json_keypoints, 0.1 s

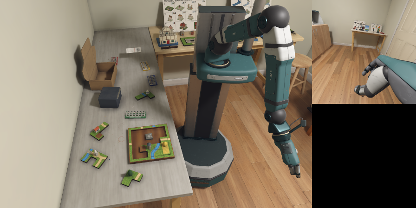R 588 283 90, 9 51 -85, 99 -17 0, 22, tips 15 21 124, 15 73 125, 6 44 74. Base. Camera 1085 -209 863, -73 -10 -67, -11 99 -3
{"arm": {"points": [576.9, 221.3, 192.7, 566.9, 286.2, 90.0, 608.3, 279.2, 90.1], "thumb": [14.6, 21.2, 124.5], "index": [15.3, 72.6, 125.5], "middle": [6.3, 43.8, 73.8]}, "base": [0.0, 0.0, 0.000]}

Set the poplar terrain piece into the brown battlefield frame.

{"arm": {"points": [599.7, 172.1, 192.8, 599.2, 236.4, 89.3, 640.7, 226.3, 91.6], "thumb": [14.7, 20.3, 124.4], "index": [15.3, 73.5, 125.4], "middle": [6.2, 43.7, 73.7]}, "base": [0.1, 0.0, 0.000]}
